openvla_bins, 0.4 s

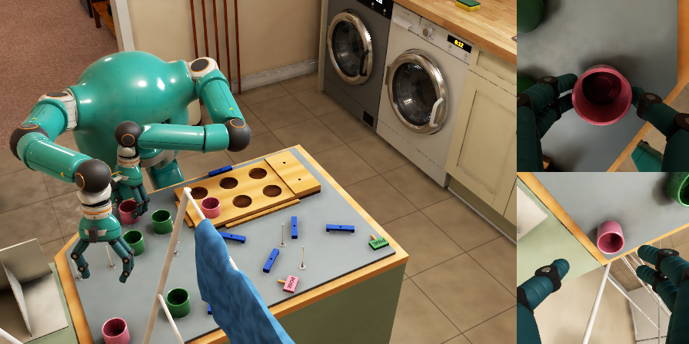R -342 225 1242, 0 93 38, 100 2 -5, 70, tips 0 -44 146, 12 43 147, -12 43 147. L -373 104 1602, -10 87 47, -84 -33 43, 50, tips 0 34 145, 12 -33 146, -12 -34 146. Base. Camera 1120, -2 -78 -62

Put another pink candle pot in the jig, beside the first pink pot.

136 188 130 108 126 129 141 128 128 128 128 128 128 128 128 128 137 104 111 128 128 128 69 128 127 127 128 131 127 128 131 127 128 128 128
